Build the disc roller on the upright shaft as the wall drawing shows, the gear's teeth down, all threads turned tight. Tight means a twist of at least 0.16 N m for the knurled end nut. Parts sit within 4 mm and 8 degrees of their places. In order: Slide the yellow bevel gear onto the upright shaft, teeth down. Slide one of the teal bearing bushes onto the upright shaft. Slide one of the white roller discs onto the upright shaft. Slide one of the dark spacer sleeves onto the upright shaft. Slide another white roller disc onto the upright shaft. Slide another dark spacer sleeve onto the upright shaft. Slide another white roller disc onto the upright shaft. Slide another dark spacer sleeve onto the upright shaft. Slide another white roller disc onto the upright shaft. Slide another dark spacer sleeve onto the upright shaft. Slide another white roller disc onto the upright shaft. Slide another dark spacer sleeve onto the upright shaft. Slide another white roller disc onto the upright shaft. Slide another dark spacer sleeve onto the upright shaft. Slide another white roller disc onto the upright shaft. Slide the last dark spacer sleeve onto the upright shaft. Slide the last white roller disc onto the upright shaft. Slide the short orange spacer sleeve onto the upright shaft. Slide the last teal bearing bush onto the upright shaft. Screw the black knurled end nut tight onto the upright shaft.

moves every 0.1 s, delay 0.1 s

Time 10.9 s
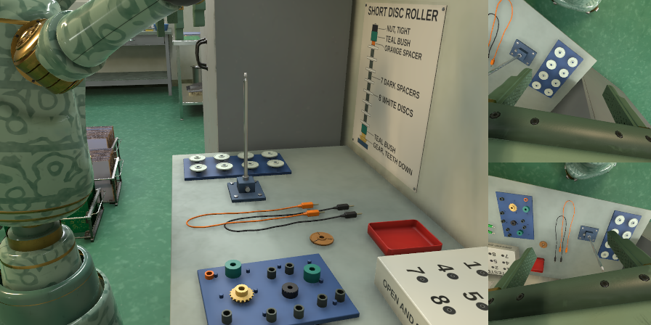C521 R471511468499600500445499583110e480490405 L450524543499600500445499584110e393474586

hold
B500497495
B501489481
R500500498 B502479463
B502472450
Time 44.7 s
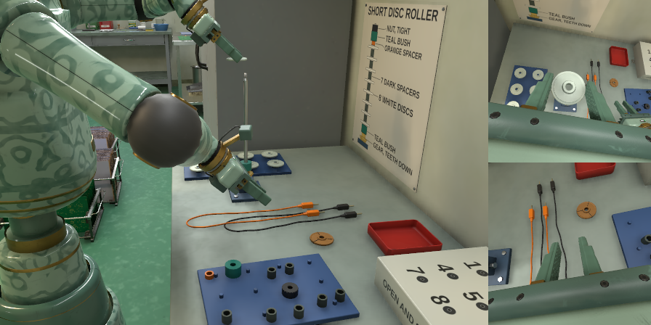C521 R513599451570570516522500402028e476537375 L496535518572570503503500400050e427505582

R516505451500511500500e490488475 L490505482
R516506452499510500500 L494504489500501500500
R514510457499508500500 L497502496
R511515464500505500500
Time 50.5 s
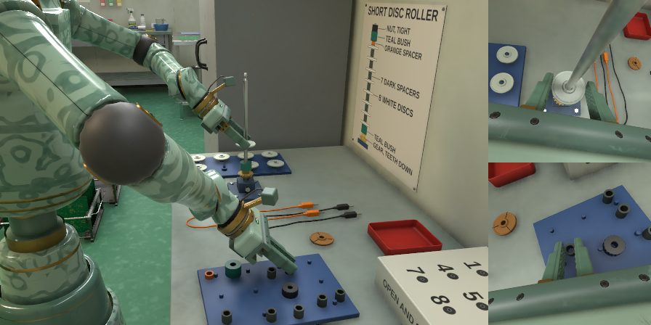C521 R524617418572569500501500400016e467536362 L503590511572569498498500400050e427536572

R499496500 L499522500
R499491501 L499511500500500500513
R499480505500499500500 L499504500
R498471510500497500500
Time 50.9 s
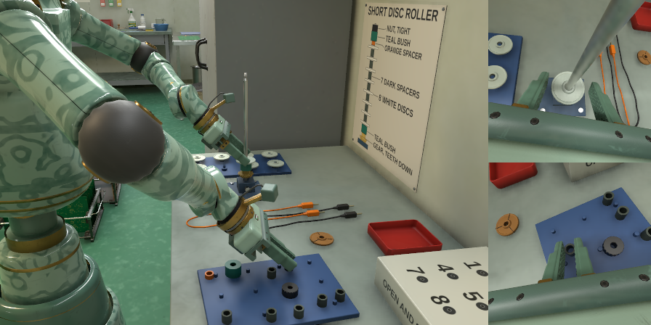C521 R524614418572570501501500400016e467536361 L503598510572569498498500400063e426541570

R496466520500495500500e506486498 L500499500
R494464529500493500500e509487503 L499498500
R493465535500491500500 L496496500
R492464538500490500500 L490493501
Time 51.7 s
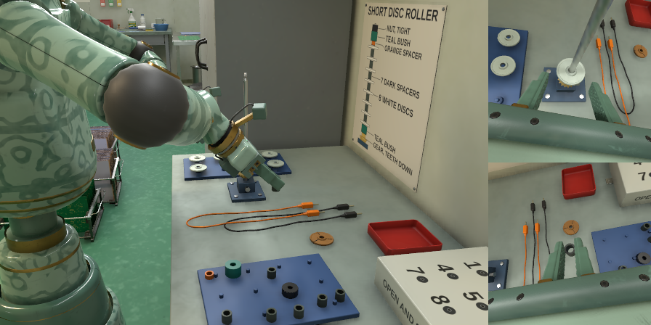C521 R518583445569570519526500404016e474526365 L492594512572569498498500400063e422541574

R492464538500491500500e516486521 L486499537500495500500e478489522
R491464538500492500500e516484523 L497504547500492500500
R492465537500493500500e515485525 L510508545500490500500
R492465537500494500500e515485528 L520511538500488501500
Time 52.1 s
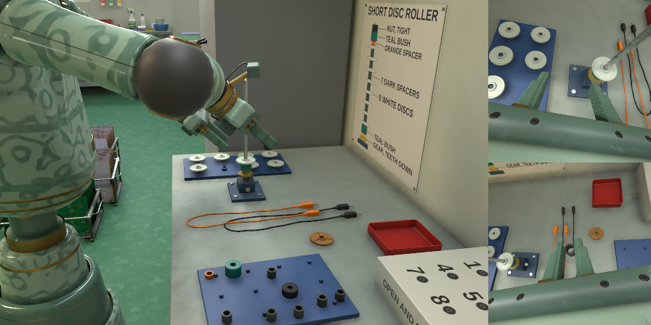C521 R514568462566570528539500408016e481520374 L488594529572569505508499400063e412537583

R492465536500495500500e514483530 L530514530500485501500
R491464537501495500500 L535517524501484500500
R491464536501495500500 L529520522501487500500
R491464537500494500500 L520521522500491500500
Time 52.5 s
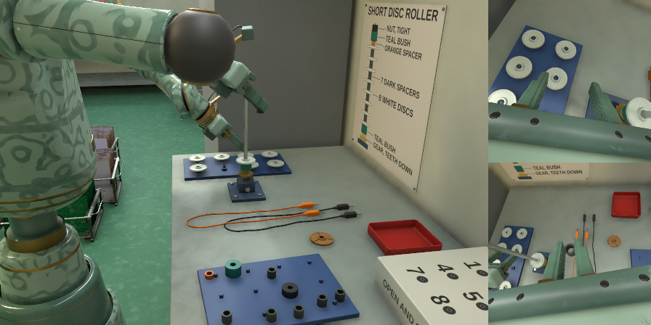C521 R510552478564569534547500412016e487513387 L501601541569570521529500404063e416539580

R491464538500494500500 L510518518
R490466537500495500500 L503512511
R490472537500495500500 L500506505
R490482537501495500500
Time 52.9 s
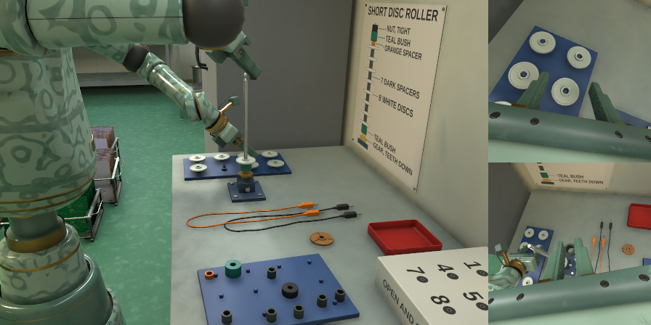C521 R507537494561570538554499416015e490504402 L506608548567570525535500406063e418541577

R491493535501495500500
R492503530
R494506520501498499500
R497505511
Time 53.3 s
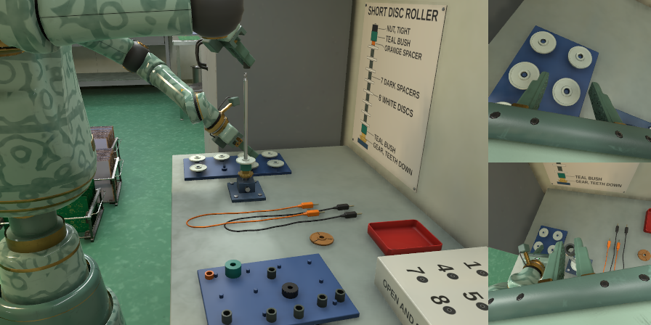C521 R503535509558570542558500419015e489501415 L506608549568570524534500406063e418541577

R499502504
hold
L499500500500499500500
hold
hold
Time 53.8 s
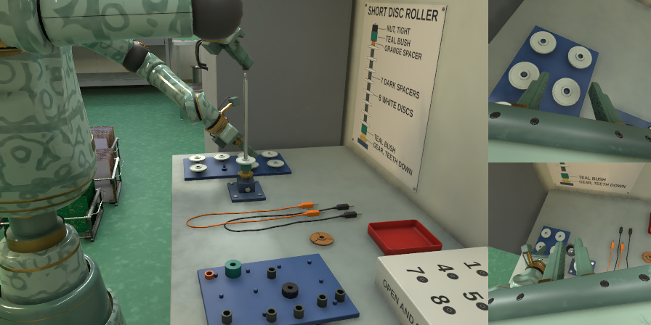C521 R503536511558569543559500419015e489503418 L506608549567570525535500406063e418541577

L500499500
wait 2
L501500500
hold
L500499499
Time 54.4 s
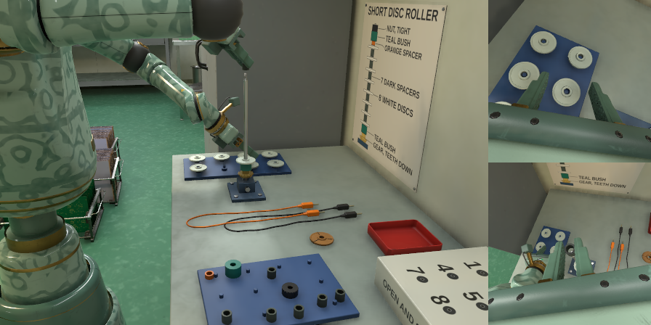C521 R503536510558569543559500419015e489503418 L506608549567570525535500406063e418542577

hold
hold
R499502500
R499505499
R499508499
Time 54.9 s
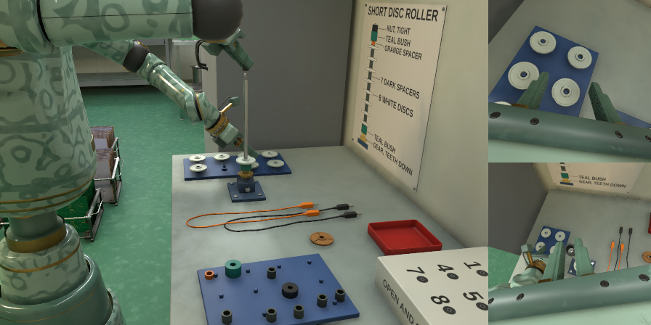C521 R503537511558569543559500419015e489503418 L506608548567570525535500406063e418542577

R499512499
R499517500
R500522500 L499500500
R499531499 L500504500
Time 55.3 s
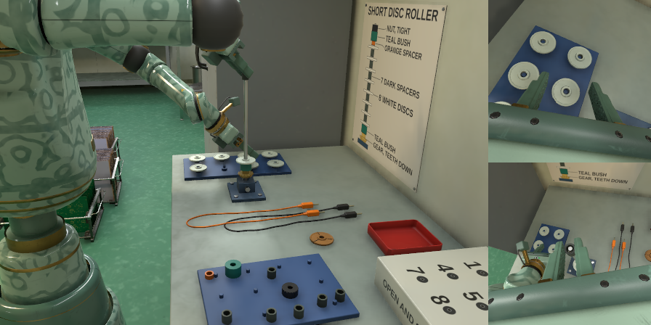C521 R503543510558569543559500419015e489506418 L506608548567570525535500406063e418542577

R499538499 L500510500
R499542500 L500516499
R499544500 L499519499
R499544500 L499515499
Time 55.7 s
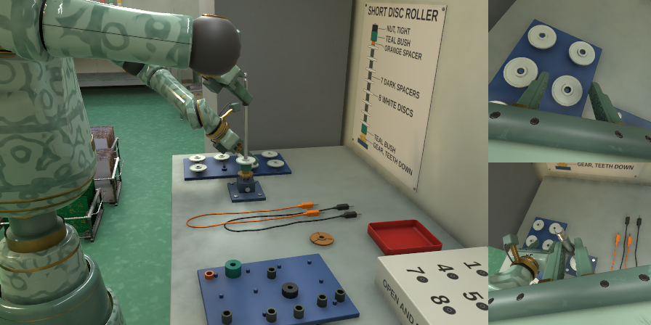C521 R503561510558569542559500419015e488516418 L506613548567570525535500406063e418543575

R499544500500499500500 L500509500500500500485
R498543500 L499504500
R499543499 L499501500
R499539500
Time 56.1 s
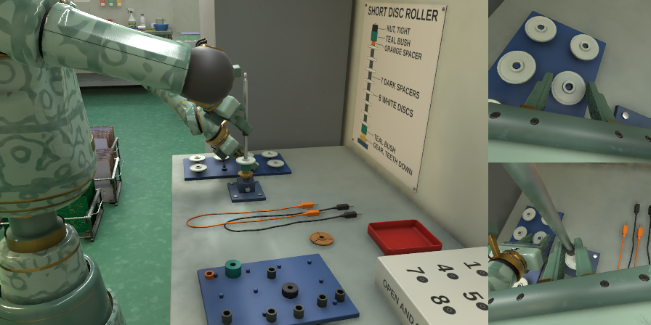C521 R503580510558569543559500419015e486527418 L506617548567570525535500406051e419546573

R499534500 L500501500500500500495
R498523500
R498512500500500500513 L499500500
R498505500 L499497500
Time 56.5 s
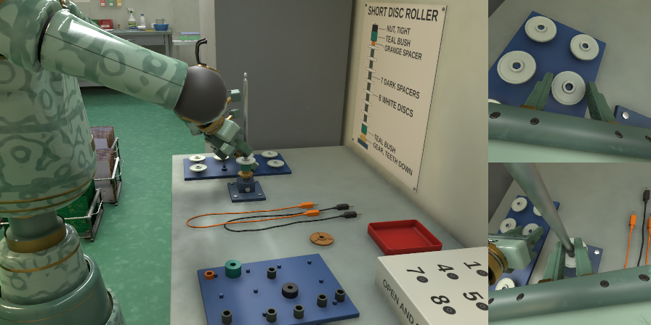C521 R503593510559569542559500419016e483535419 L506617548567569525535500406051e418546573

L500491500
L500478498500501500500
R500498499 L498468496500502500500
R497496497 L497459494500503500500
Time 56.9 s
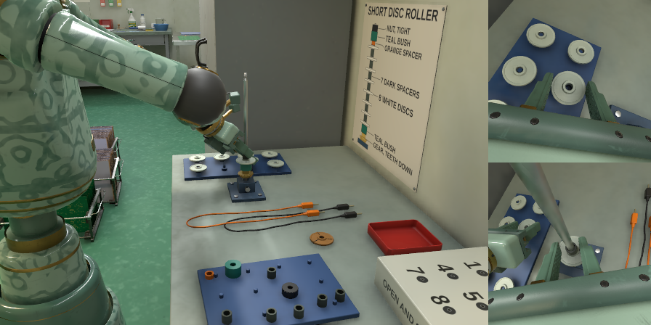C521 R503594510558569542559500419028e482536419 L506610548568570524534500406051e418544575

R493493494 L496455490500504500500
R488489486500501500500 L495452487500505500500e500476513
R485487478500502500500 L495451487500506500500
R491492467500505500500 L494450487500506500500
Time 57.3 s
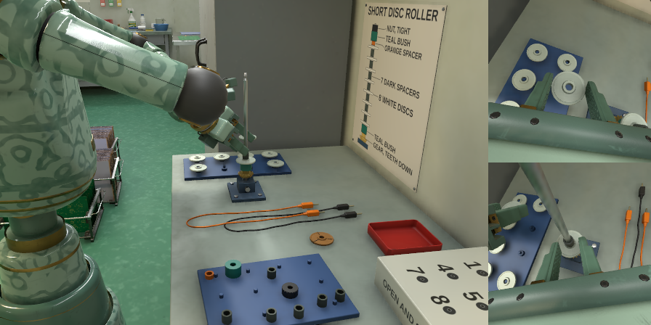C521 R499591506559569542558500419028e483536416 L504591543569569520528500404051e417535581

R499499458500508500500 L494450486500506500500
R507505451500510500500 L494450486500506500500
R512507449500511500500 L494450486501506500500
R513508448500512500500 L494450486501506500500
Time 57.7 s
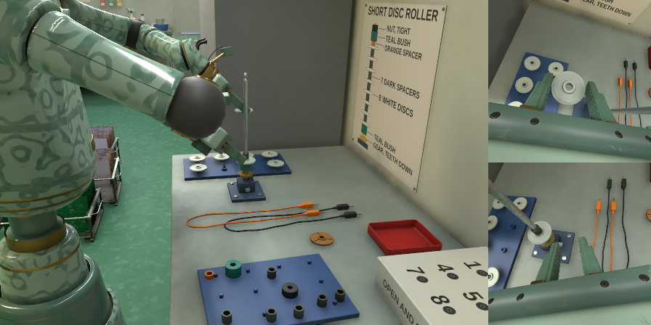C521 R499591487563569535548500412028e483537403 L501570537571569513519500402051e417525585

R513509447500512500500 L494450486500506500500
R513509447500512500500e493497463 L494451486500506500500
R513509447499512500500 L494452486500506501500
R513508448499512500500 L496456484500506501500
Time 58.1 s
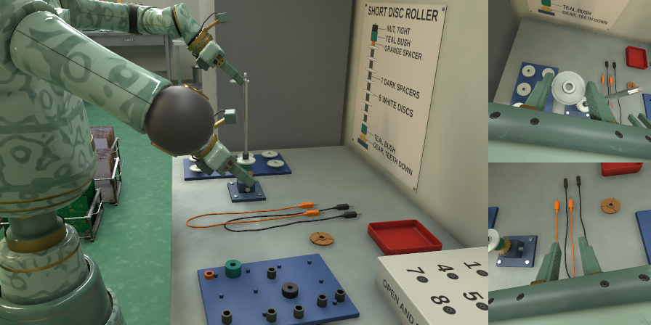C521 R505594464568569523532500405028e480537385 L498548531572569507509500400051e418515587

R513509447500512500500 L498463479500506500500
R512509448500512500500 L503479473500506500500
R512509448499511500500 L508493469500505500500
R513509448500511500500e486489472 L511502469499504500500
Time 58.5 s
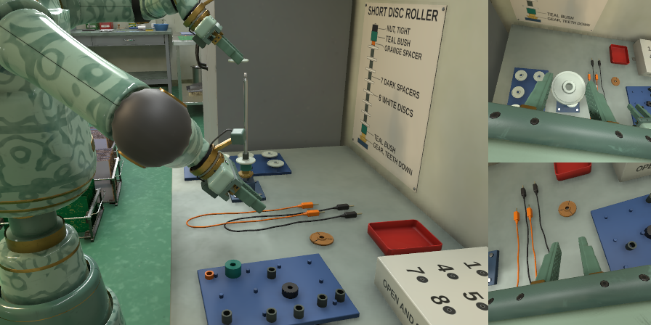C521 R510598441571569510514500401028e474534370 L498536521572570501501500400051e423506584

R512510449500511500500e487489475 L510506473
R509513455500508500500 L506505481500501499500
R506517463499505500500 L503503489
R504514476
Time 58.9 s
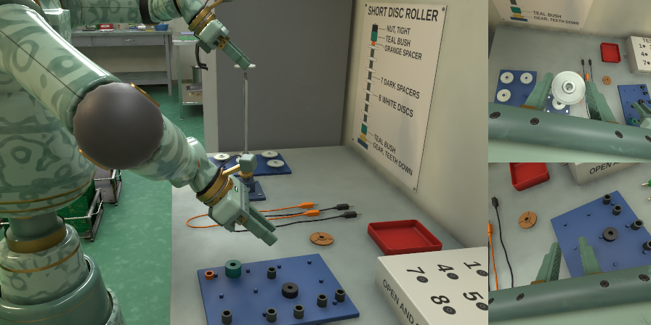C521 R515604420572570501501500400028e468530359 L502538511572569498498500400051e432507577

R502511486500501500500
R500506494 L499500500
hold
R500499500
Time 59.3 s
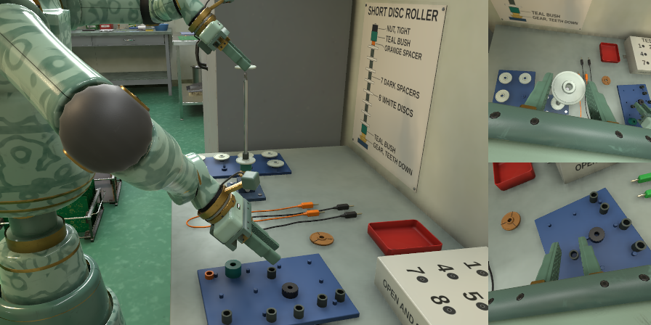C521 R516608414572570499499500400028e465530356 L502538510572569498498500400051e432507576

R500499500
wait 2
R499504500 L500502501
R499510500 L500505501
R499515500 L500509500
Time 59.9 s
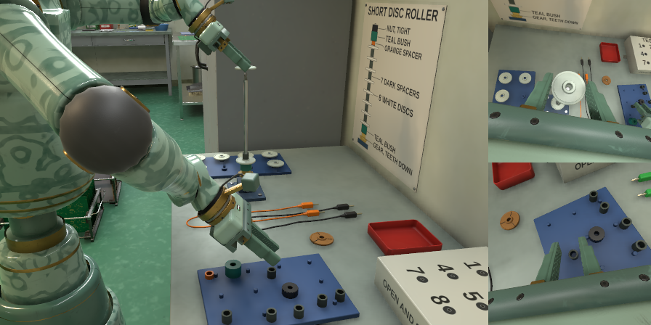C521 R516609414572570499499500400028e465531356 L502539511572569498498500400051e432508576

R498518500 L500514500
R498515500 L500520500
R499510500500500500484 L499527500
R499505500 L499536500
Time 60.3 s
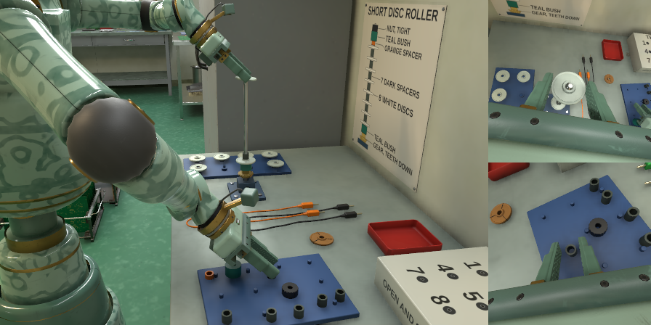C521 R516616414572569499499500400028e466534358 L503546510572569498498500400051e432512576

L500546500
L499547500
R500499500 L499548500
L499548500
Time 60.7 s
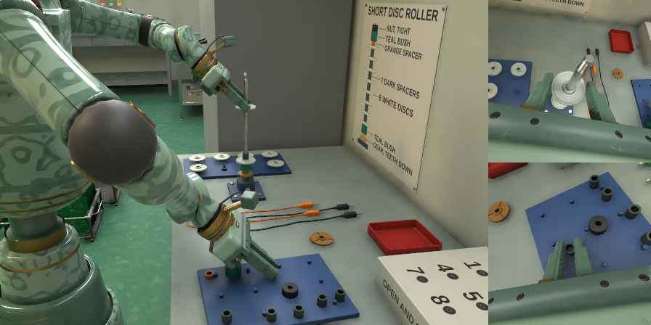C521 R515617414572570499499500400015e466535359 L503566511572569498498500400050e430523575

R500499500 L499547500
R500495500500500500496 L499544499
R500490501 L498538499
R499480505500499500500 L498526500
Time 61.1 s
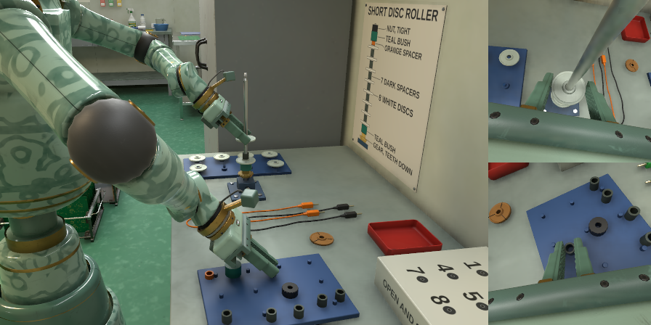C521 R516616414572570499499500400015e466535359 L503586510572569498498500400050e428534573

R499472511500498500500 L499514500500500500513
R497467520500496500500e506488501 L499505500
R496464530500495499500
R496464536500494500500 L500500500
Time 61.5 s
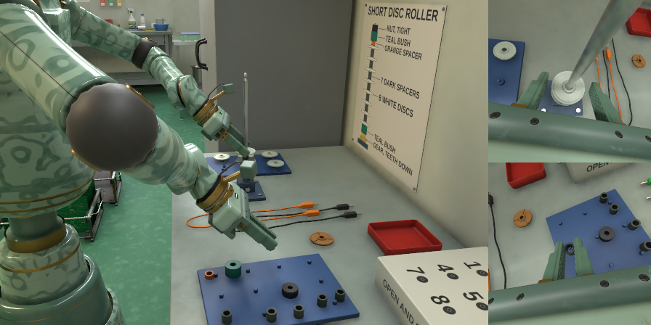C521 R515603421572570503504500400015e467530357 L502592510572569498498500400063e427538571

R496464539500493500500 L499499500
R496465538500493500500 L496496500
R495465538500493500500 L490492501
R495464539500493500500e518491522 L481490504500499500500
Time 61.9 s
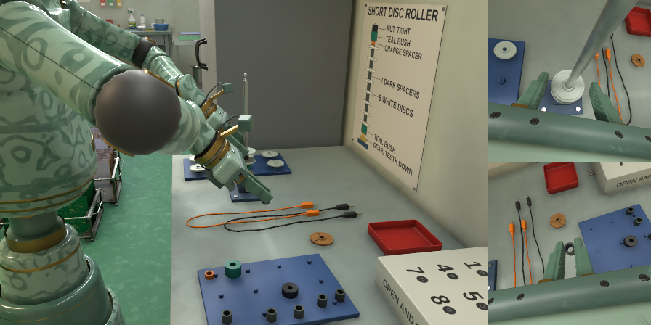C521 R513588438571570510514500401015e472528363 L501591510572569498498500400063e426538572

R495464540500493500500e519488525 L473490509500496500500
R494464539500493500500 L469499518500492500500
R494464539500493500500 L468508526500487500500e479507512
R495465538500493500500 L469516532500484500500
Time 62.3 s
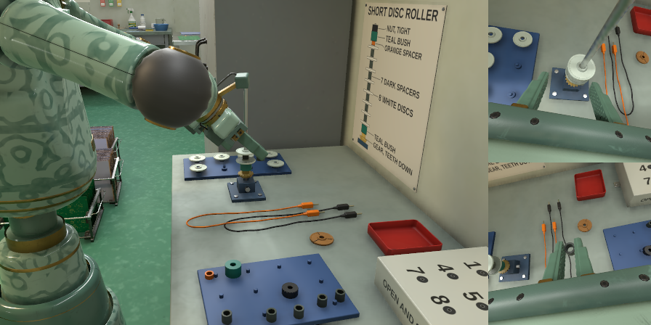C521 R510572455570570518525500403015e480523373 L489589516572569504506500400063e420539577

R496464539500492499500 L470521536500482500500
R495464539500492500500 L470523537500482500500
R494464538501493500500 L471523536501483500500
R494463539501493500500 L472524532501486501500
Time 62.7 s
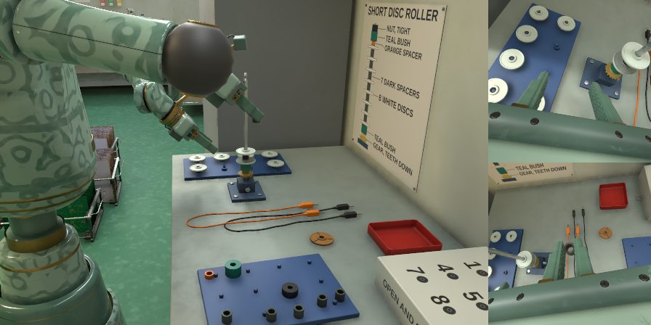C521 R508556472567570526536500407015e486517386 L476598532569569523532499405063e409543581

R495464539500493500500 L475523526500491501500
R495465538500493500500 L482518518500495500500
R494466538501492500500 L488513510
R494473538501491500500 L494507503
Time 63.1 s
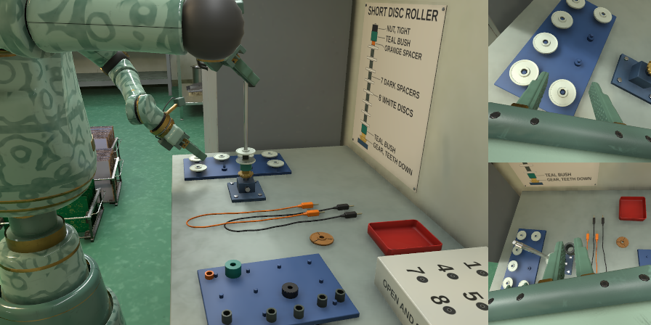C521 R506541489564570533546500411015e490508401 L467607542565569531543500410063e399546584

R494482539500491500500 L498502501
R494493537500492499500
R495502532501493499500
R496506521501495500500
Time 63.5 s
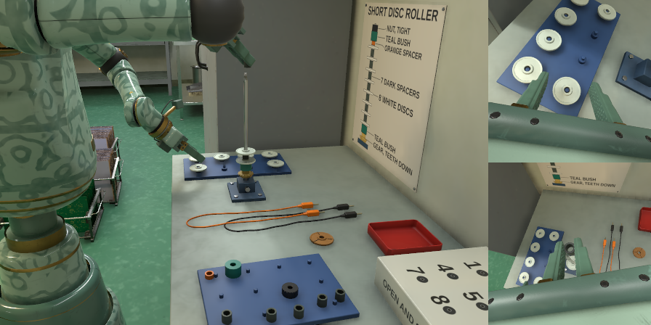C521 R503535506559570540557499418015e490504414 L466608542565570531543500410063e398546585

R498505511
R499503504
hold
hold
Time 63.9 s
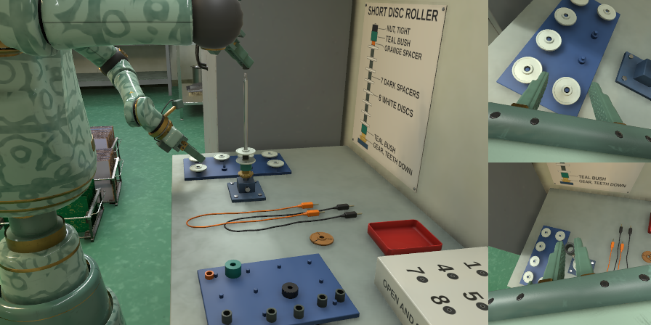C521 R503536511558569543559500419015e489506418 L466608542565570531543500410063e398546585

hold
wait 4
R500501499 L501504500
R499503498 L502510500
R499507498 L501515499
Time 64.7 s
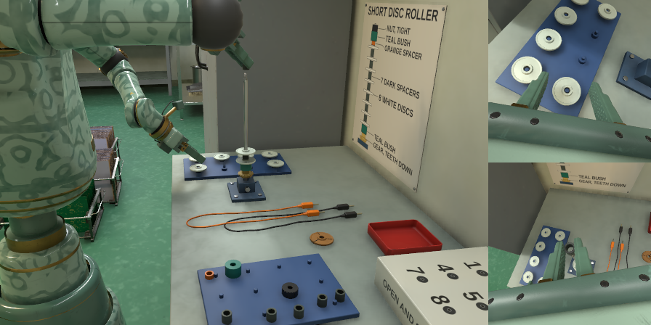C521 R503537510558569543559500419015e489506418 L467610542565569531543500410063e398546584

R499511499 L500518499
R499516499 L500515499
R499522500 L500510500500501500484e504501498
R499532500
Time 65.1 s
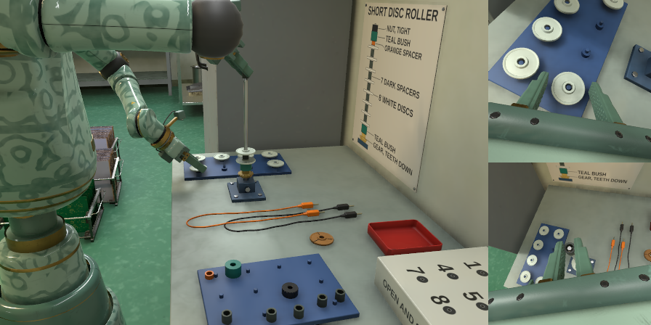C521 R503543510558569543559500419015e489509417 L467617542565569531543500410063e399549582

R499542499
R499546499
R499547499
R499549499 L499501500500500500497
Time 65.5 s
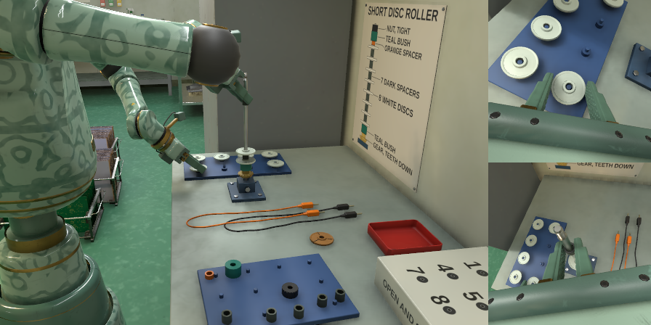C521 R503561510558570542559500419015e488519417 L467617542565569531543500409050e400549582

R499547499 L499500500
R498545499 L499496500
R498539499 L500490500
R498526499 L502479498500501500500
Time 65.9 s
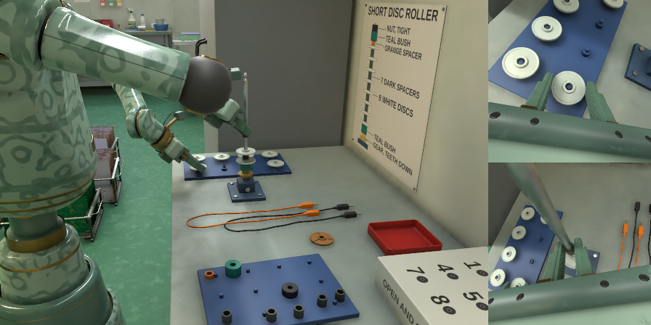C521 R503582510559569542559500419015e485531417 L467616542565569531543500409050e400548583

R499514499499499500513 L505468496500504500500
R499506499 L508459492500509500500
L511455489500513500500
L514453487500515500500
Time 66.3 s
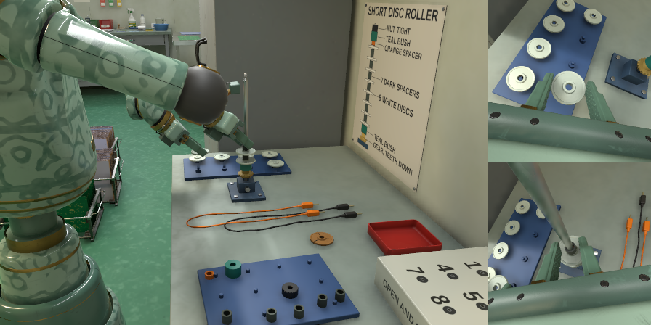C521 R503588510558569542559499420028e483535418 L470601540568570524533500406050e400543586

R499499499 L515452486500516500500e508470511
R496496497 L515451486500516500500e508469510
R493492493 L515451486500515500500e507470508
R489489485501501500500 L514451486500512499500e510472504
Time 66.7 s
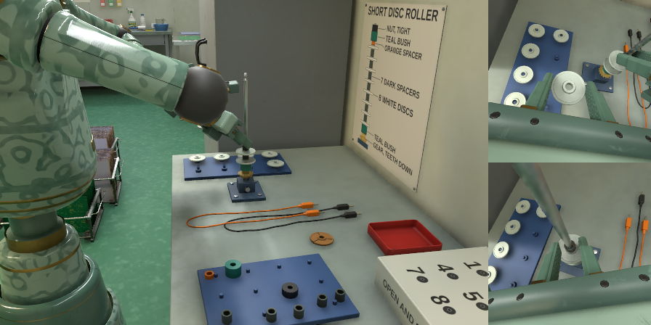C521 R501587509558569542559499419028e483535417 L476580534571570507510500401050e402530591

R488488474501503501500 L513452487500509499500
R497495460500506501500 L514452487500505500500
R508503450499509500500 L514452487500503500500
R518509442500512500500 L514452487500502500500
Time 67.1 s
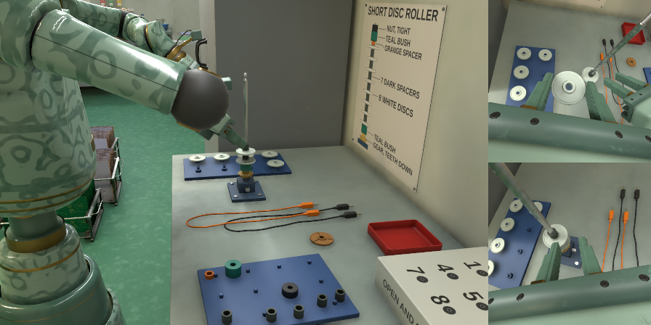C521 R499584495560569539554500416028e484535407 L482559528572569499498500400050e408519592

R523512438500513500500 L514453488500502500500
R524513436499513500500 L515457487
R524513436499513500500 L517465485
R525512436500513500500 L522479481
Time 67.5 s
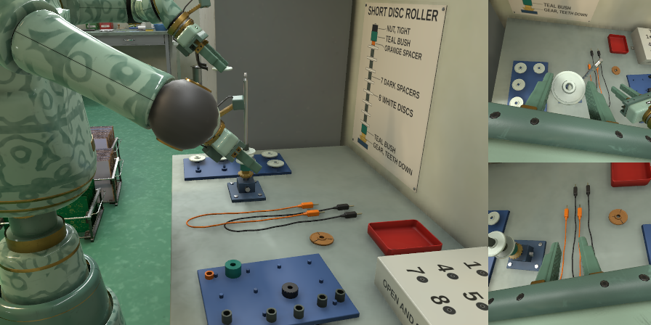C521 R509589468567570527537500407028e481535386 L488539522572569497496500400050e416507589

R525512437500513500500 L525493478499499500500
R525512437500513500500e485489464 L524502479
R524512437499513500500e485488467 L521506482500499500500
R524512437499513500500e484490471 L514506487
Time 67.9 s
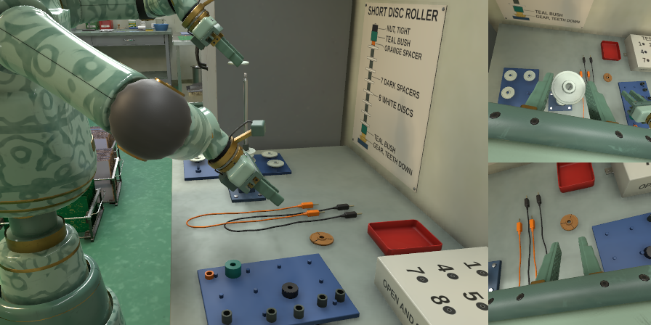C521 R520594440571570513518500402028e474531368 L499537513572570498497500400050e428504581

R523512437500513500500e483491474 L508504493
R522512437500513500500e485491478
R521513440499512500500
R519516447499509500500 L499500500
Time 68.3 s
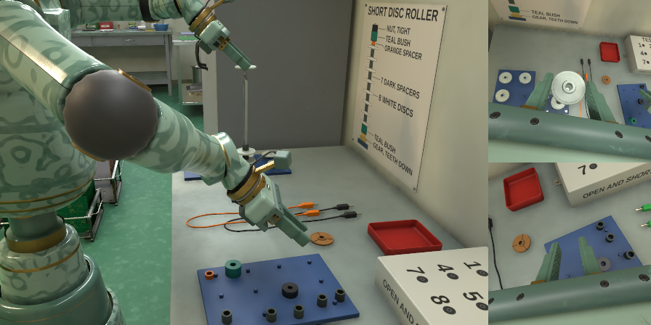C521 R530600412572570499498500400028e467527356 L502538511572570498497500400050e432505576

R515518457500506500500
R509516471500504499500
R503511485
R501505494
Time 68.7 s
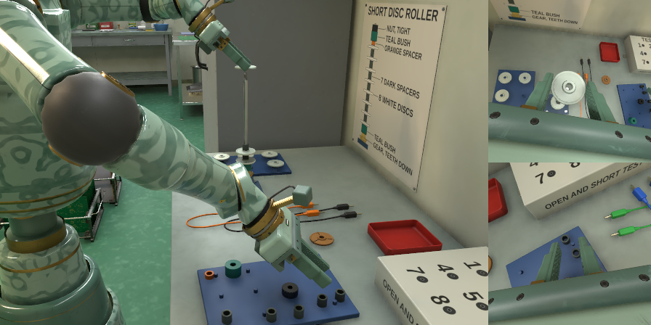C521 R536607396572569493490500401028e463526352 L502538510572569498497500400050e432505576

hold
hold
hold
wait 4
R500504501 L500502500
